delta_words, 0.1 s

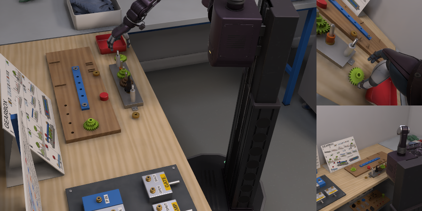R -151 1060 1661, 0 100 0, -96 0 -30, 66, tips 12 0 104, 20 78 105, 5 79 105, -9 34 51, -19 33 46. Base. Camera 1131, 2 65 76, 100 -3 0

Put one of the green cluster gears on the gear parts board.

R right 3 up 45 near 21 tipaway 0 close 1t500500500i500500500m500500500r500500501l500501503 B500500500
